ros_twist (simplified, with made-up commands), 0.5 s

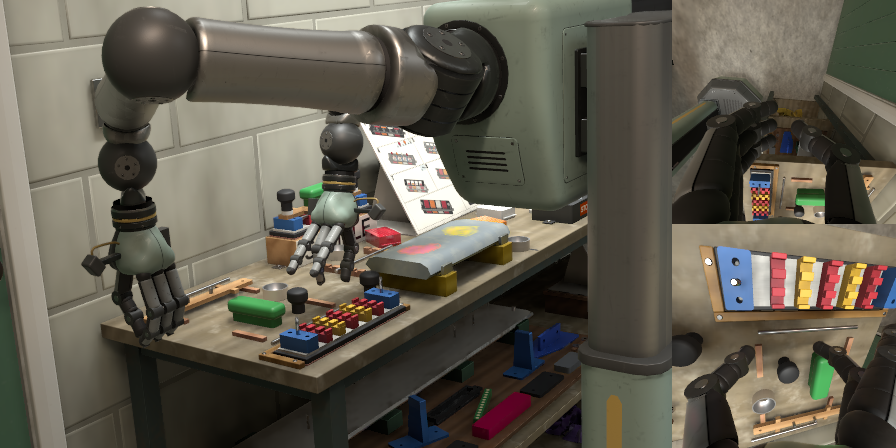R 462 -45 75, -3 24 -97, -11 96 24, 68, tips 0 -44 145, 23 103 129, 0 42 146, -23 102 129. L 439 404 129, 0 -1 -100, 100 1 0, 16, tips 0 18 145, 23 -16 147, 0 -16 147, -23 -16 146. Base. Camera -563 1248 585, 60 -76 -25, -80 -60 -6

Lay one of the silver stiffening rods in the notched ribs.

right_twist: {linear: {x: 0.008, y: -0.004, z: -0.001}, angular: {x: 0.02, y: -0.01, z: -0.17}}
right_gripper: {position: 0.068}
right_thumb: {thumb_x: 0.000, thumb_y: 0.000, thumb_z: 0.000}
right_index: {index_x: 0.000, index_y: 0.000, index_z: 0.000}
right_middle: {middle_x: 0.000, middle_y: 0.000, middle_z: 0.000}
right_ring: {ring_x: 0.000, ring_y: 0.000, ring_z: 0.000}
left_twist: {linear: {x: 0.000, y: 0.000, z: 0.000}, angular: {x: 0.00, y: 0.00, z: 0.00}}
left_gripper: {position: 0.015}
left_thumb: {thumb_x: 0.000, thumb_y: 0.000, thumb_z: 0.000}
left_index: {index_x: 0.000, index_y: 0.000, index_z: 0.000}
left_middle: {middle_x: 0.000, middle_y: 0.000, middle_z: 0.000}
left_ring: {ring_x: 0.000, ring_y: 0.000, ring_z: 0.000}
cmd_vel: {linear: {x: 0.000, y: 0.000}, angular: {z: 0.000}}
